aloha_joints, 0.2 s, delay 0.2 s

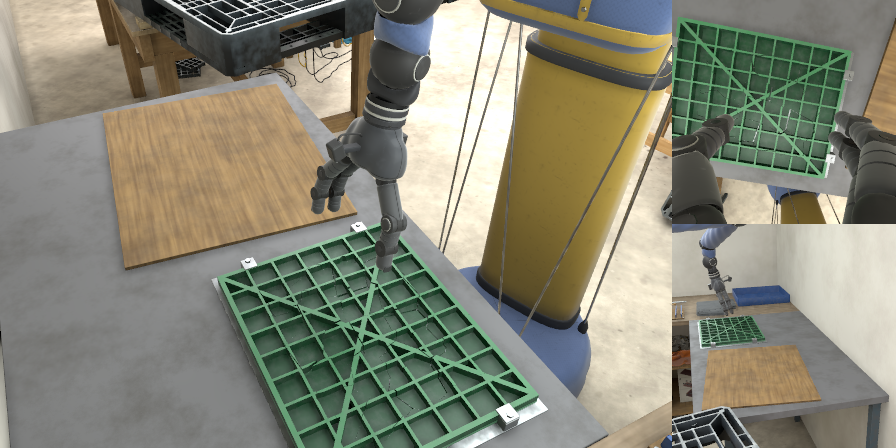R joints 97 18 -114 111 -71 -15 -75, 706 -8 170, 24 -6 -97, -24 -97 0, 132, tips 0 -79 177, 15 76 179, -15 74 179. Torso joints 882. Base. Camera 1216 429 754, -55 -52 -65, -68 73 0
[1.689, 0.315, -1.987, 1.930, -1.244, -0.268, -1.305, 0.86, 0.000, -0.079, 0.177, 0.015, 0.076, 0.179, -0.015, 0.074, 0.179, 0.882, 0.000, 0.000, 0.000]

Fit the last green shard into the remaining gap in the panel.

[1.733, 0.163, -2.052, 1.842, -1.246, -0.316, -1.128, 1.00, 0.000, -0.093, 0.177, 0.015, 0.091, 0.178, -0.015, 0.090, 0.178, 0.882, 0.000, 0.000, -0.001]
